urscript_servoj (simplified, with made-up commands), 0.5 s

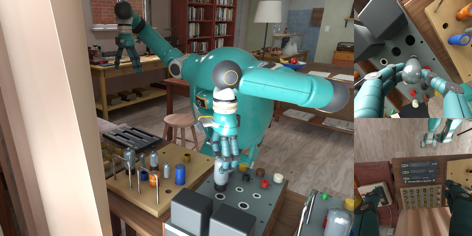R joints 18 128 37 111 133 -98 -46, 362 -299 321, 0 0 -100, 0 100 0, 126, tips 0 -75 146, 12 74 147, -12 74 147. L joints 97 76 -54 96 -88 102 -79, 534 307 164, 3 4 -100, -54 -84 -5, 29, tips 0 24 145, 12 -23 146, -12 -22 146. Torso joints 392. Base. Camera 1058 603 520, -70 -61 -36, -66 75 1
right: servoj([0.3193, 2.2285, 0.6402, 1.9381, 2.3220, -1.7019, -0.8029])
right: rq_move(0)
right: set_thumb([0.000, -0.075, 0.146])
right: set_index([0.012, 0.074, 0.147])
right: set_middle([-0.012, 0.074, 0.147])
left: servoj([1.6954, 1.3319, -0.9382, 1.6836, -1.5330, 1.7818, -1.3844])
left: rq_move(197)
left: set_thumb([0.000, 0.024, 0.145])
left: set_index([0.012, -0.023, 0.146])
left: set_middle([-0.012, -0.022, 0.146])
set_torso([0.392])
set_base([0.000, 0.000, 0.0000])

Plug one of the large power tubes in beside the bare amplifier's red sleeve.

right: servoj([0.3193, 2.2294, 0.6403, 1.9383, 2.3220, -1.7021, -0.8026])
left: servoj([1.6726, 1.3399, -0.9412, 1.6940, -1.5420, 1.7607, -1.3839])
left: rq_move(227)
left: set_thumb([0.000, 0.002, 0.136])
left: set_index([0.012, -0.004, 0.140])
left: set_middle([-0.012, -0.005, 0.140])
